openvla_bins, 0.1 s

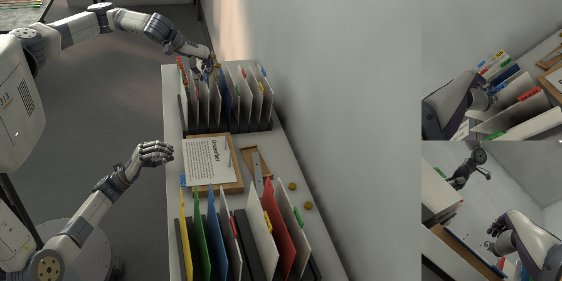R -126 38 1096, 99 -9 12, -1 -87 -49, 16, tips 15 30 124, 21 61 125, 4 61 125, -12 61 121, -28 64 109. L -24 -217 1231, 17 73 67, -97 23 0, 0, tips 15 -41 124, 21 -53 126, 5 -54 125, -13 -54 122, -28 -51 110. Base. Camera 818, 0 -76 -65

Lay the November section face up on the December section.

131 118 115 127 122 136 23 129 133 126 128 126 127 128 126 128 128 128 128 128 127 128 127 121 112 131 134 127 1 128 128 128 128 128 128 128 128 128 128 128 128 128 128 128 128 128 128
